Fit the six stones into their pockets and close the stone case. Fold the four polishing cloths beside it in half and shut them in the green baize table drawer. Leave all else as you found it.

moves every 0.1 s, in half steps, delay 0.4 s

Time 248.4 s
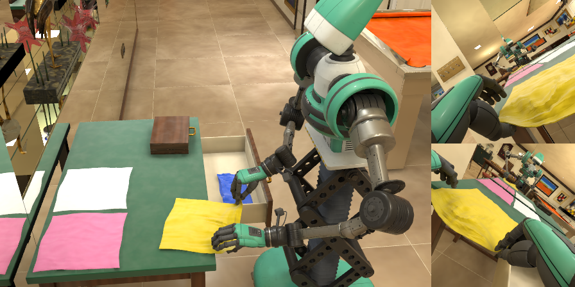C532 R520742544467594487407466485000t513547624i522552626m502546624r488547621l472549610e578710638 L506744492428569504570572506048t515484625i521422625m504421626r488422622l473421609e603673448

L507508501t500493500i500507500m500507500r500507500l500507500
L508508500t500490500i500510500m500506500r500506500l500505500
L508508500t500495500i500505500m500506500r500506500l500505500
L507506501t500495500i500505500m500506500r500506500l500505500
L506506500t500494500i500505500m500506500r500506500l500505500
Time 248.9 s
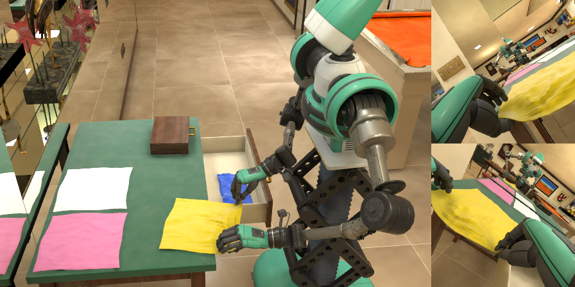C532 R520742544467594487407466485000t513547624i522552626m502546624r488547621l472549610e578710638 L508747493428569505570572506026t515473625i521432625m504432626r488433622l472432609e604674449

L506504500i500505500m500506500r500506500l500505500
Lt500494500i500506500m500506500r500506499l500505500
L501500501t500494500i500506500m500506500r500506499l500505500
Lt499494500i500506500m500506500r500506500l500505500
Lt499493499i500506499m500506499l500505500
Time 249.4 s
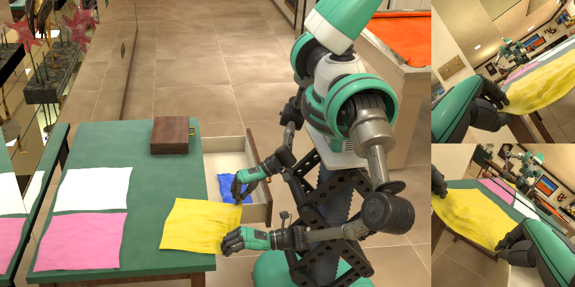C532 R520742544467594487407466485000t513547624i522552626m502546624r488547621l472549610e578710638 L510748493428569504570572506010t515465625i521441626m504441626r488442622l472439609e604674449

Lt500492499i500508498m500507499r500505500l500505500
Lt501487495i499509497m501504498l500505500
Lt503472489i498516494m501508496
Lt505459479i497523489m501511493
Lt506459479m501512494
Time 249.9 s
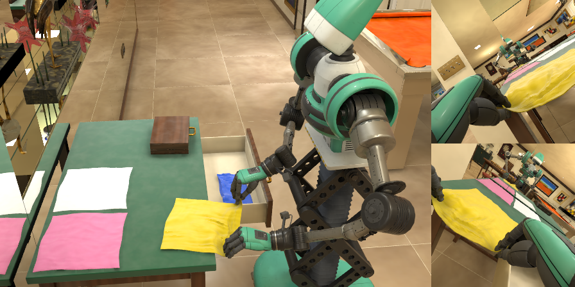C532 R520742544467594487407466485000t513547624i522552626m502546624r488547621l472549610e578710638 L510748493428569504570572506000t515461626i522447626m503448626r487450622l472447609e604674449

hold
Lt507463480
hold
R497496500 L499496499499500499500
R492490500501500501500 L499490499500500494500
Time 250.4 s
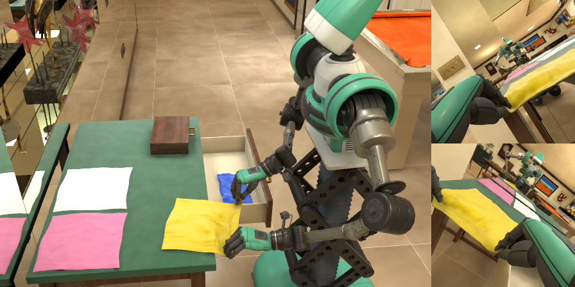C532 R520742544467594487407466485000t513547624i522552626m502546624r488547621l472549610e578710638 L510748493428569505570572506000t513456625i521449626m502449626r487453622l472451609e604674449

R480480500500500503500 L497478500500500489500
R467468502499500504500 L496464501498500482500
R458458503499502504500 L493454501498502476500
R452452503500502506500e467492496 L493448501500502472500i497522489
R452450503499500504500 L493444501501502470500
R453448504 L492442503500502472500
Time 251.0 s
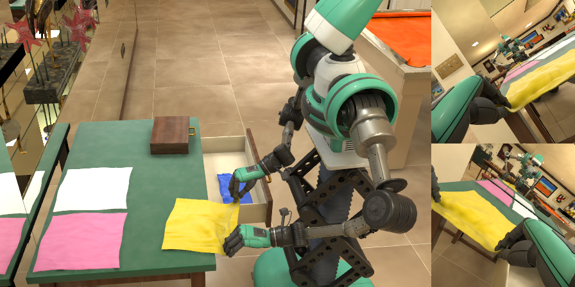C532 R516738544466593487408464485000t513547624i522552626m502546624r488547621l472549610e576710637 L510744493434575504575566506000t513456625i521449626m502449626r487453622l472451609e604669447

R458442506500500497500 L490440504500502472500
R460432509503500489500 L483432506501502470500
R466424511504500482500 L479424507501502470500
R468420513504498476500e449484469 L473418510500502472500
R469418514504498476500e445480465 L470418510500502475500
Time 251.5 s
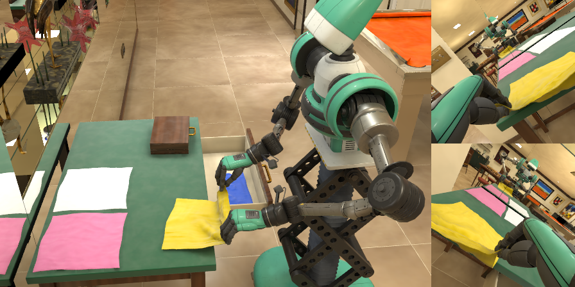C532 R504725545464592487409462485000t513547624i522552626m502546624r488547621l472549610e568708635 L509731493455589505589545504000t513456624i522449626m502449626r487453622l472451609e603653442

R470418516504498476500e432468472 L470418510501502473500
R475424523504498476500e422456491 L472420517501502473500
R478432540504498479500e428450516 L475424531500504475500
R481446559504500482500e452462529 L479436547500504477500
R485456575503500483500 L485448564500502480500
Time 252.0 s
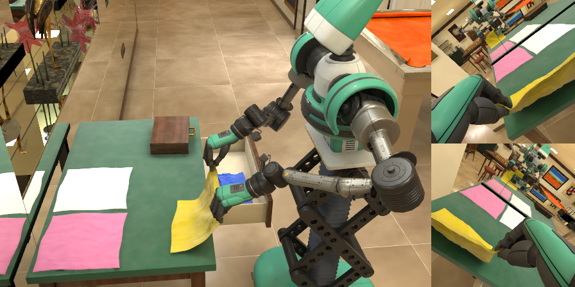C532 R497707548480598489404479483000t513547624i522552626m502546624r488547621l472549610e558705629 L503713495475597506597525503000t513455624i523449626m502449627r487453622l472451609e601646441

R489464579503500486500t506534481 L489460576500502483500e411562533
R489466582503500486500 L491464581499502484500
R492472582504500487500 L493468581499500487500
R496478583503500489500 L495474582499500490500
R502488586501500493500 L500484582499500490500
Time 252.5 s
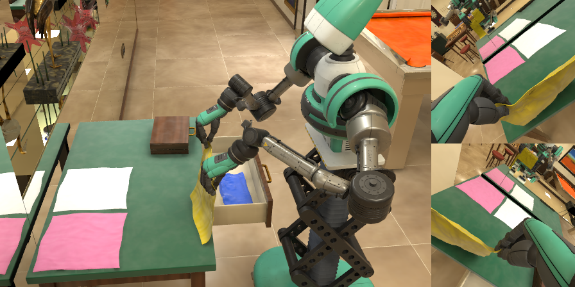C532 R493692561498600492402496482000t513548624i522552626m502546624r488547621l472549610e544696632 L498696507495600507600505501000t513455624i523449626m502449627r487453622l472451609e589657443

R508498586501500496500e524490575 L506494585
R512504588e529476596 L512500588500500497500
R512504588501500499500e532464607 L513504586500500497500
R513506586e540458607 L513506586
R512506585501500496500e549460593 L513508586
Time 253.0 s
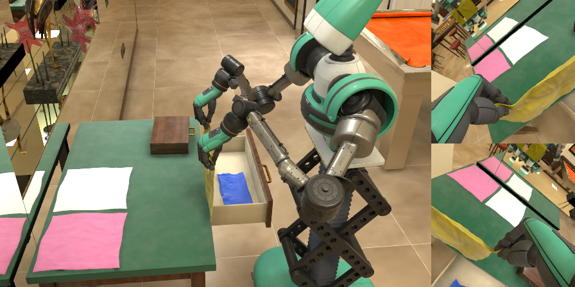C532 R493686582506600494402505481000t513548624i522552626m502546624r488547621l472549610e545694642 L498689528506600507600494501000t513455624i523449626m502449627r487453622l472451609e566668456

R512508585 L515508585500500497500
R515510585 L517512585
R519518583 L519516583
R520522582 L520520582
R522526580501500499500 L522524580
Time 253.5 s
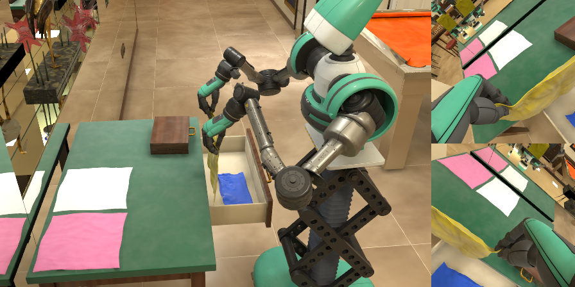C532 R496688606509599495402508481000t513548624i522552626m502546624r488547621l472549610e558685671 L501691553508599507600492501000t513455624i523449626m502449627r487453622l472451609e549673476

R520528579 L523530579
R517538568 L519540569e489512551
R514558548503500497500 L516558549
R510568527 L509568528501500499500
R506562511 L504564510
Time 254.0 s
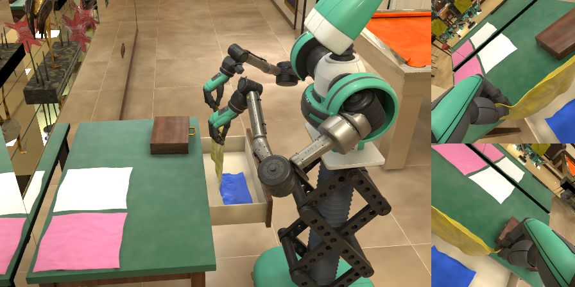C532 R501694627510599494402508481000t513548624i522552626m502546624r488547621l472549610e580683682 L506697575509599507600491501000t513455624i523449626m502449627r487453622l472451609e542677493

R503548503 L501550501500502497500
R503532500501500499500 L501534499
R500518500 L501520499
hold
R500500500
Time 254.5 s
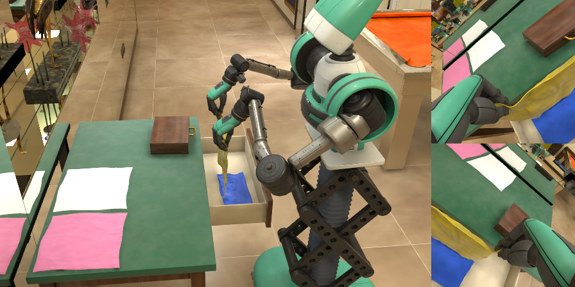C532 R503707634511599495402510481000t513548624i522552626m502546624r488547621l472549610e591686680 L508710582509599507600491501000t513455624i523449626m502449627r487453622l472451609e543681498

hold
hold
hold
hold
hold
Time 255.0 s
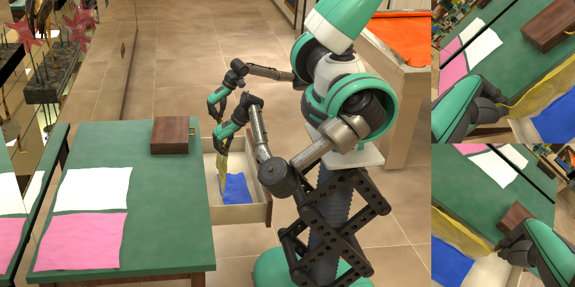C532 R504711634511599496402510481000t513548624i522552626m502546624r488547621l472549610e593687680 L509714582510599506599490500000t513455624i523449626m502449627r487453622l472451609e545683497

hold
hold
hold
hold
hold
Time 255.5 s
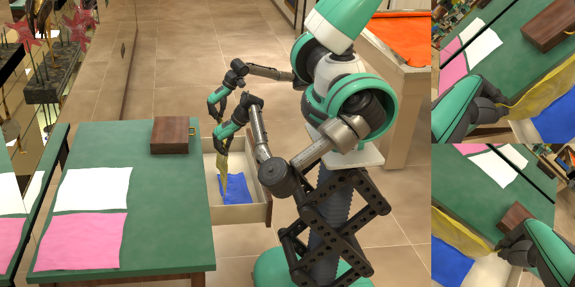C532 R504711634511599496402510481000t513548624i522552626m502546624r488547621l472549610e593687680 L509714582510599506599490500000t513455624i523449626m502449627r487453622l472451609e545683497

hold
hold
hold
hold
hold
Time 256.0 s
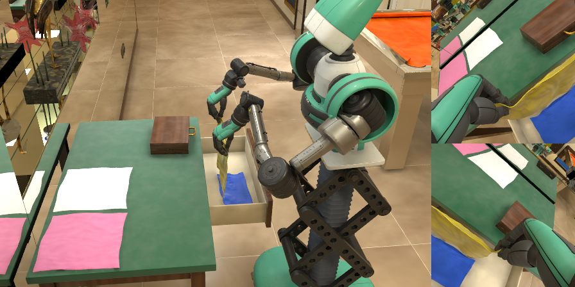C532 R504711634511599496402510481000t513548624i522552626m502546624r488547621l472549610e593687680 L509714582510599506599490500000t513455624i523449626m502449627r487453622l472451609e545683497

hold
R500500500
hold
hold
hold
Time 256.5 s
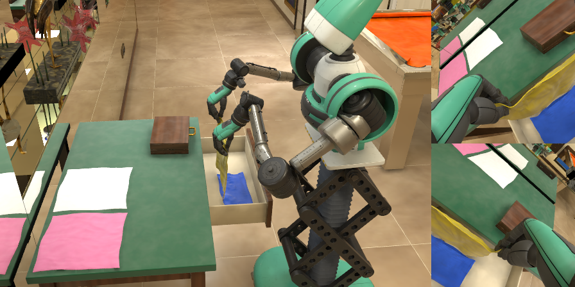C532 R504711634511599496402510481000t513548624i522552626m502546624r488547621l472549610e593687680 L509714582510599506599490500000t513455624i523449626m502449627r487453622l472451609e545683497

R499504504 L499504504
R497512508 L499510510501498499500
R497524514 L497520517
R497532517 L496530521
R497540514500500497500 L497538517
R500544508 L499542510501500499500e506508503
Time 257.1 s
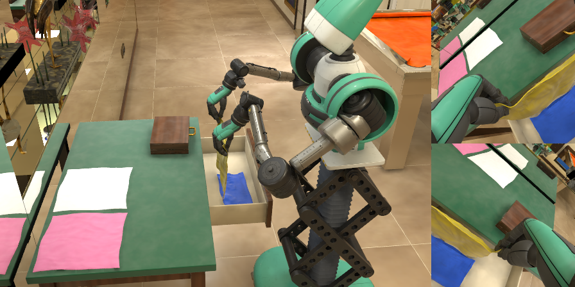C532 R503711634511599496402510481000t513548624i522552626m502546624r488547621l472549610e593687680 L508715583510599506599490500000t513455624i523449626m502449627r487453622l472451609e545683497

R508546503500500497500 L506544503501500496500
R518544501500500497500 L516544501
R527538501501500496500 L525540503500500497500
R531534503 L533534504500500497500
R535534504501500496500 L535532504501500496500
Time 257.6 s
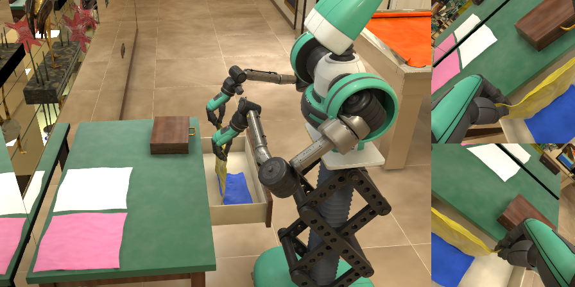C532 R503721637513599495403512481000t513548624i522552626m502546624r488547621l472549610e596688679 L508724586512599507599488501000t513455624i523449626m502449627r487453622l472451609e546685500

R535534504501500496500 L534534503501500496500
R535532504501500496500 L535534501500502494500
R534532503501500496500 L534532503
R534532503501500496500 L535532504499500496500
R535534504501500496500 L535534504e511510500
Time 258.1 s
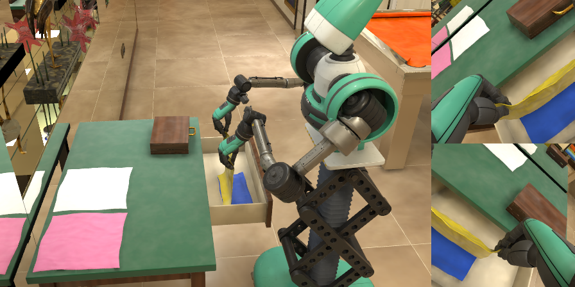C532 R510731638516599496403515481000t513548624i522552626m502546624r488547621l472549610e603688677 L515733587515599508599485501000t513455624i523449626m502448627r487453622l472451609e549689500

R535534504501500496500 L535534504501500496500
R535534504501500496500 L534534503501500496500
R535534504501500496500 L535534501500500494500
R535534504501500496500 L535534504
R535532504501500496500 L535532504499500496500
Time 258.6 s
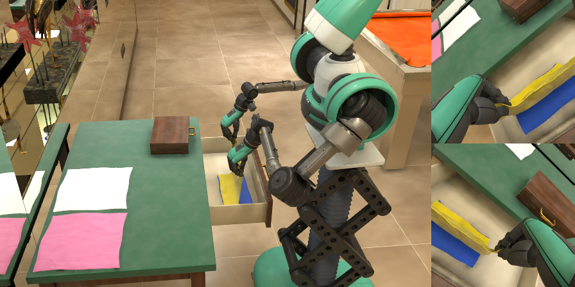C532 R520741639520598497404519481000t513548624i522552626m502546624r488547621l472549610e614687675 L525743588519598508598481500000t513455624i523449626m502448627r487453622l472451609e554694500

R534532503501500496500 L535532504500502494500
R530528501500500497500 L528528503
R524522501500500497500 L521522501
R516514501 L516514501
R510508501 L510508501
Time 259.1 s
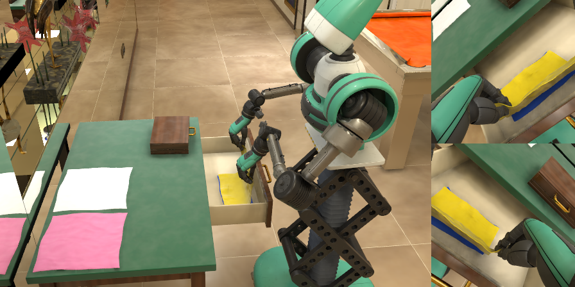C532 R529749640523597498404523481000t513548624i522552626m502546624r488547621l472549610e621685673 L534752589523597507597477500000t513455624i523449626m502448627r487453622l472451609e559697500

R504504501 L504504501500500497500
hold
L500500500500500500500
hold
hold
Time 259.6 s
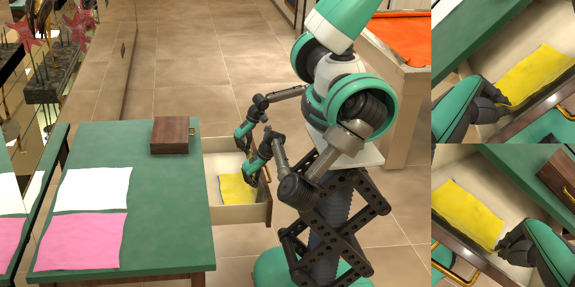C532 R533753640525597498405524481000t513548624i522552626m502546624r488547621l472549610e624684672 L538756589524597507597476500000t513455624i523449626m502448627r487453622l472451609e561699500

R493502499 L494500497
R487506499500500497500 L489504497
R477510497 L477508497500500497500e489494500
R472514494500498497500 L472512497e487492501
R466518495501498496500 L466514497500500497500
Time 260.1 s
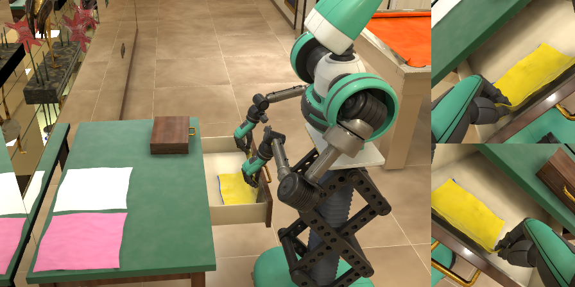C532 R533753640525597498405524481000t513548624i522552626m502546624r488547621l472549610e623684672 L538756589524597507597476499000t513455624i523449626m502448627r487453622l472451609e561699500

R463520495 L465516496500500497500
R463524495500500497500 L466520495499500496500
R466526495500500497500 L469522495
R469528495500500497500 L470524496500500497500
R469530495500500497500 L470526496
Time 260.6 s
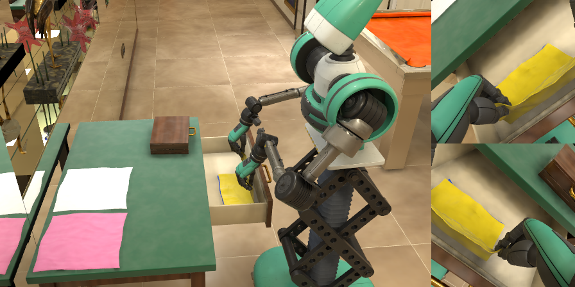C532 R525757639528596499406527480000t513548624i522552626m502546624r488547621l472549610e614689672 L531759589526596507596473499000t513455624i523449626m502448627r487453622l472451609e558697501

R469530495500500497500 L472528497500500497500
R469530497501500499500 L473528499500500497500
R470530496501500499500 L475528497500500497500
R470530496501500499500 L476530496501500499500
R470532496500500497500 L476532496501500499500
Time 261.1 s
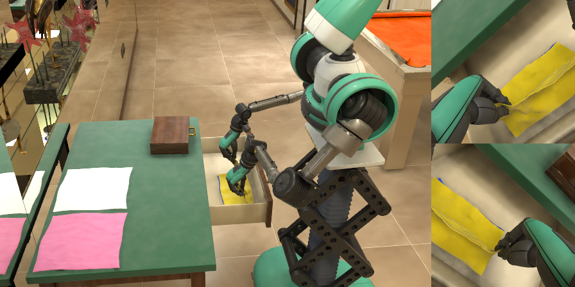C532 R518764638531595499407530480000t513548624i522552626m502546624r488547621l472549610e606694670 L524765587529595507596471500000t513455624i523449626m502448627r487453622l472451609e557697503

R473532496 L477532497e493496513
R479528496 L482526499500500497500
R483522497501500499500 L484520499
R487514499 L490514499
R493508499 L494508500
